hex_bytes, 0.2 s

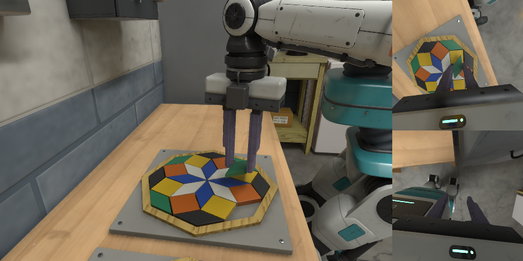R 436 29 950, 0 100 0, 40 0 92, 60. L 80 245 416, 0 100 1, 88 0 -47, 32. Base. Camera 310, -1 39 92, 100 2 0

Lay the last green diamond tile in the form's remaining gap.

80080080080080080087F60F8F18337F37FD860C4A800800800
